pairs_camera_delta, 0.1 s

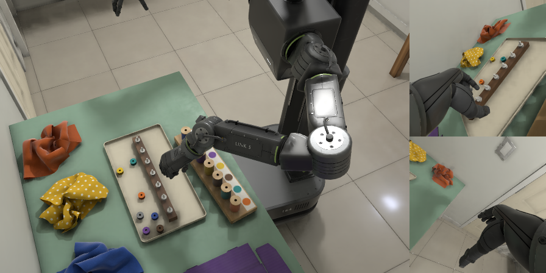R -248 -429 1361, 0 61 79, -96 23 -18, 81, tips 13 -10 103, 18 89 104, 3 90 105, -11 90 102, -24 88 86. L -87 98 1141, 0 60 80, 98 -14 11, 26, tips 13 -13 105, 12 -66 106, 6 -36 62, -8 -33 55, -18 -33 49. Base. Camera 1065, 0 -61 -79

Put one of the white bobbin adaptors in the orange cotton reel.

R: position x=+0 y=+0 z=+0 rotation rx=+0.0 ry=+0.0 rz=+0.0 | L: position x=-8 y=+52 z=-25 rotation rx=-0.5 ry=-0.5 rz=-0.8 thumb thumb_x=+0 thumb_y=+0 thumb_z=+0 index index_x=+0 index_y=-1 index_z=+0 middle middle_x=+0 middle_y=+0 middle_z=-1 ring ring_x=+0 ring_y=+0 ring_z=+0 little little_x=+0 little_y=+0 little_z=+0 | base forward=+0 left=+0 turn_left=+0.0
